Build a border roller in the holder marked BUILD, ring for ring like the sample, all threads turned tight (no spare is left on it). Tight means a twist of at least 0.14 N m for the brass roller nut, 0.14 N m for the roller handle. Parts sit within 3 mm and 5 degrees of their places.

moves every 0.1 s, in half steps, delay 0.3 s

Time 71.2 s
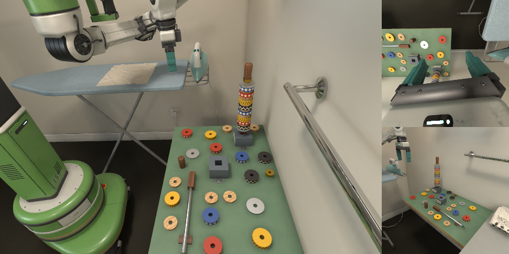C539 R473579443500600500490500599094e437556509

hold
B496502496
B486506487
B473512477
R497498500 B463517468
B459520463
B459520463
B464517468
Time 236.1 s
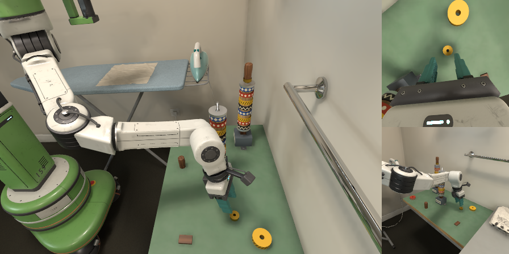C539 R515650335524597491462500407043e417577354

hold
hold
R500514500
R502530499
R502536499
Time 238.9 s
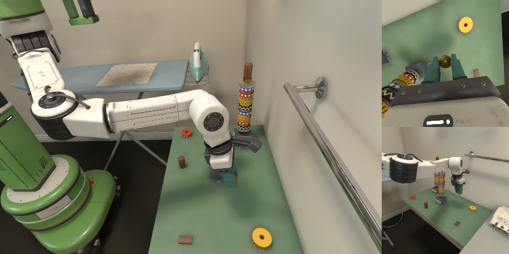C539 R516624342526597495482500402029e415565349

R494398539500474500500e503448495
R493400540501472502500
R493400541502472501500
R492408552502474499500e505452503
R489420563500476500500e505452505
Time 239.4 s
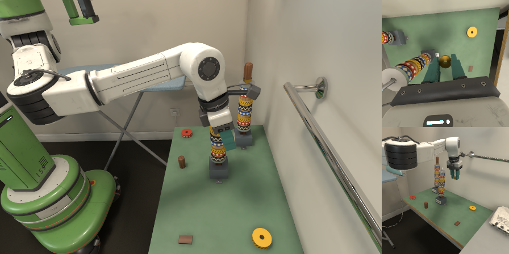C539 R515598352526597501507499400029e414551346

R487442572500482500500e505466505
R488466576500486500500e508480506
R489490572500490500500e505492505
R489508563501494502500
R493520540
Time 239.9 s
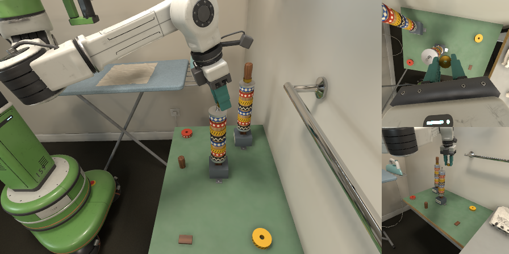C539 R512577368525597507527500404029e415540346

R497526518502498499500
R499518504
R500506500
hold
hold
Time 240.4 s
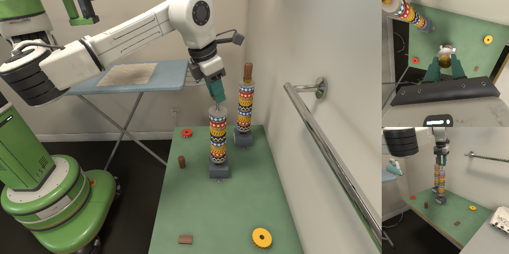C539 R510581380524597508532500405029e416541347

hold
R499500498
R499502498
R499506498
R498508501
R498512501
R500512500
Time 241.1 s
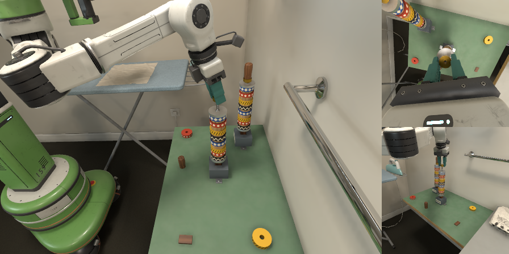C539 R510582379525597508532500405029e416542347

R500508500
hold
hold
hold
R500506500
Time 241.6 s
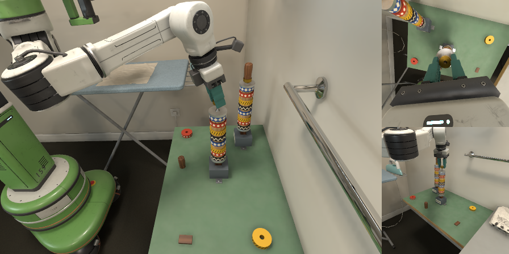C539 R510585379525597508532500405029e416544347

R500514500
R500516500
R500514500500500500514
hold
hold
hold
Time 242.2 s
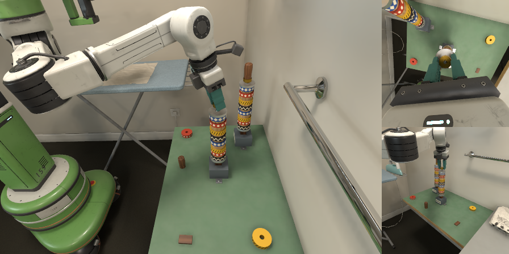C539 R510587379525597508532500405029e416545346

hold
hold
hold
hold
R498500501494500514500
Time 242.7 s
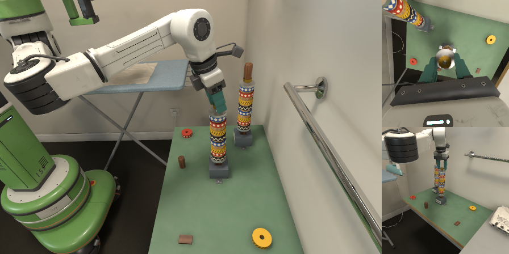C539 R510588379525597508532500405043e416546346

R498500501489500528500
R498500501489500534500
R498500499490502532500e552470544
R498500501493500519500
hold
hold
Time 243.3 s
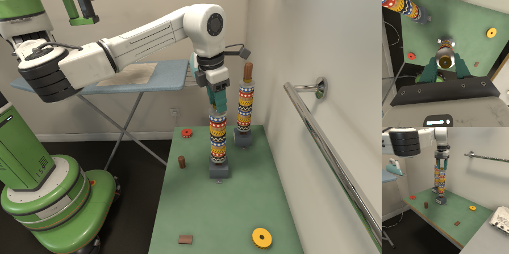C539 R510588379509600503532500405043e423541352

R500500500500500500500
hold
R500498500500500500460
R498498501500500500460
R498498501500500500460
R500500500
R500500500500500500461
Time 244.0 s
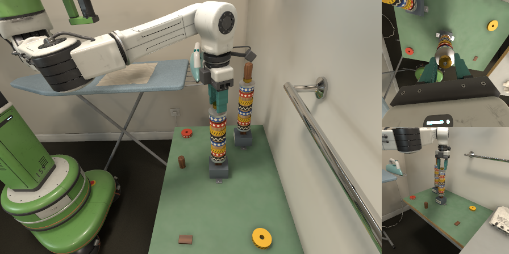C539 R510588379500600500532500405043e427539356

hold
hold
hold
R500500500500526500500
R500500500500570500500e498492501
R500500500500600500500
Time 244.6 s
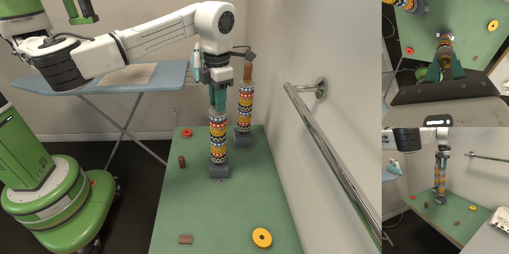C539 R510588379500600500532500405029e427539356

R500500500500610500500
R500500500500614500500e500494500
R500500500500614500500
R500500500500614500500e496490499
R500500500500614500500
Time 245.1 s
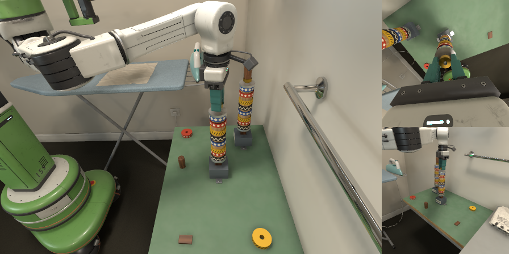C539 R510588379500600500460500408029e427538356

R500500500500614500500e498490501
R500500500499612498500
R500500500499612498500
R500500500500614500500e496492499
R500500500500614500500
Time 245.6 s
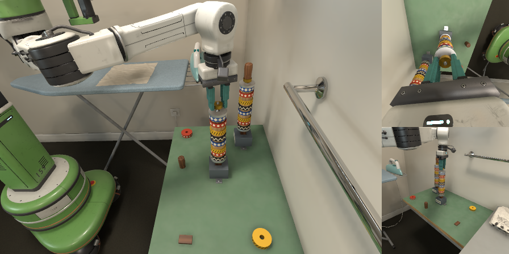C539 R510588379500600500401500488029e427536356

R500500500500614500500e498488501
R500500500500614500500
R500500500500614500500e501488502
R500500500500614500500
R498500501500614500500
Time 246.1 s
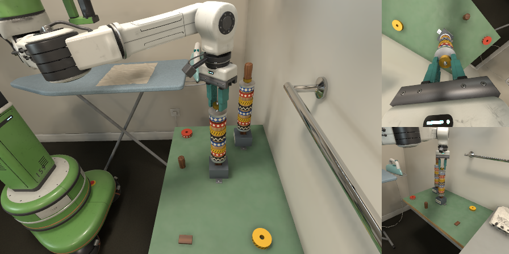C539 R510589379500600500439500579029e427534356

R498500501500612500500e498488501
R500500500500612500500
R500500500500614500500e501484504
R500500500500614500500
R500500500500614500500e501486504
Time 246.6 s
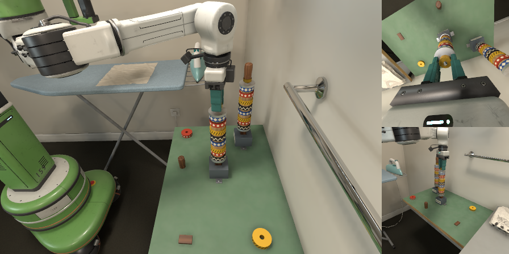C539 R510589379500600500536500593029e427531356

R500500500500614500500
R498500501500614500500e501484504
R498500501500614500500
R500500500500612500500e500480506
R500500500500612500500
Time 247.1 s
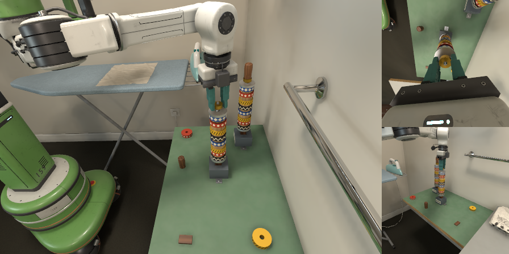C539 R510589379500600500599500516029e427528357

R500500500500590500510
R498500501500546500509
hold
R500500500
hold
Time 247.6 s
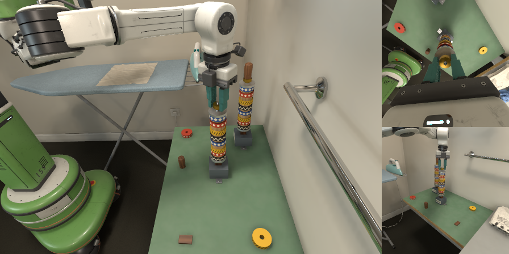C539 R510589379500600500576500435029e426524358

hold
R500500500500476500500e500498500
R500500500500432500500
R498498501500400500500
R498500501500388500500e498516494
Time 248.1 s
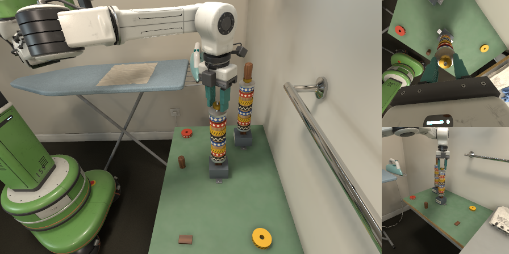C539 R510589379500600500574500432038e426524358

R500498500500388500500
R500498500500388500500e501512498
R500500500500388500500
R500500500498386501500e499512498
R500500500498386501500
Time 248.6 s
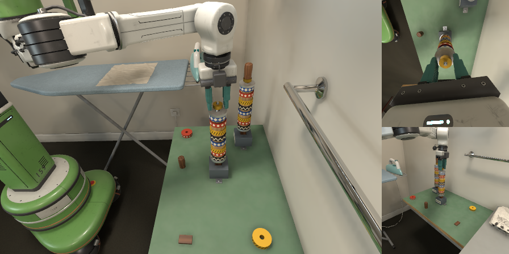C539 R510589379500600500599500517038e426527357

R500498500500388500500e501514498
R500500500500388500500
R500500500500388500500e502508499
R498500501501386502500
R500498500500386500500
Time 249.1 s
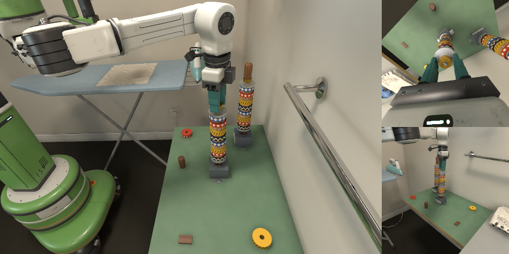C539 R510589379500600500536500593038e427531356

R500500500500388500500e502510499
R500500500498388501500
R498498501498388501500e500502500
R498500501500388500500
R500498500500388500500
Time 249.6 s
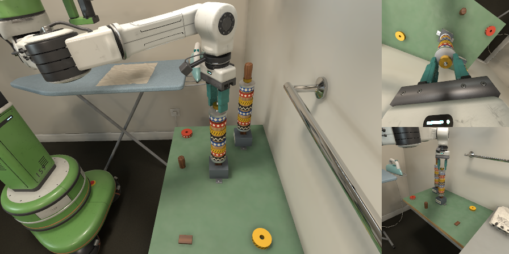C539 R510589379500600500439500579038e427534356

R500500500500386500500e502508499
R500500500500386500500
R500500500500388500500e498504499
R500500500500388500500
R500498500500388500500e500502500
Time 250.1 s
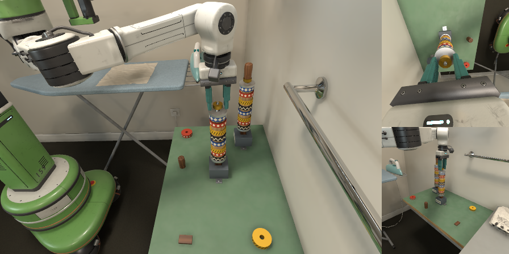C539 R510589379500600500401500488038e427536356

R500500500500388500500
R500498500500388500500
R498498501500386500500e498504499
R498498501500386500500
R500500500500412500500
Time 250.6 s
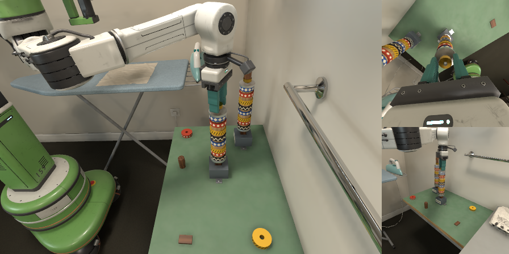C539 R510589379500600500458500409038e427538356

R500500500500456500500
hold
hold
R500500500
R500500500500500500462
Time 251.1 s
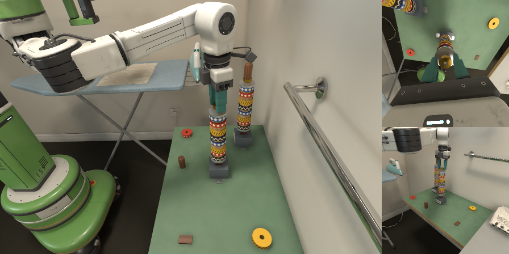C539 R510589379500600500528500404038e427540356

hold
hold
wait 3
R500498500500508500500
R500498500500546500500e502490501
R500500500500588500500
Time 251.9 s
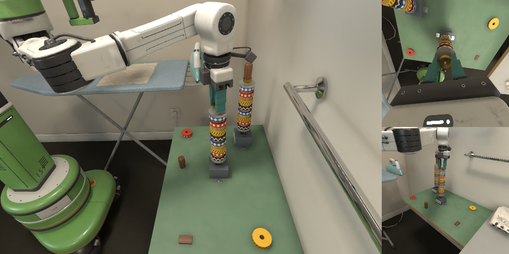C539 R510589379500600500528500404029e427540356

R500500500500608500500e502492501
R500500500500612500500
R498500501500612500500e500490500
R498500501500612500500
R500500500500612500500
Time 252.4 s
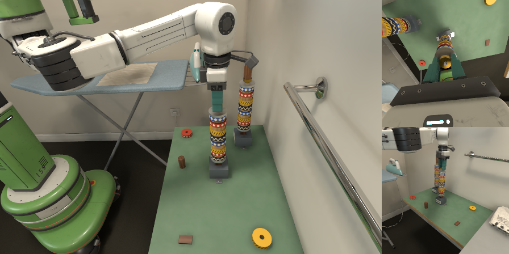C539 R510589379500600500476500403029e427538356

R500500500500614500500e502496501
R500500500500614500500
R500500500500612500500e498488501
R500500500500612500500
R500500500500614500500e498490501
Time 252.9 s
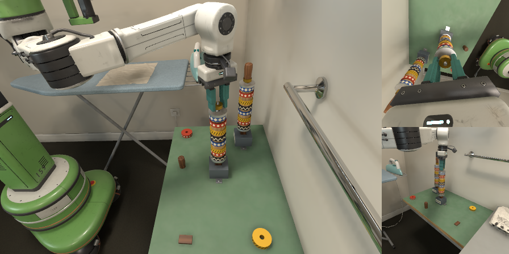C539 R510589379500600500405500470029e427537356

R500500500500614500500
R500500500500612500500e498490501
R498500501500612500500
R498500501500612500500e498488501
R500500500500614500500
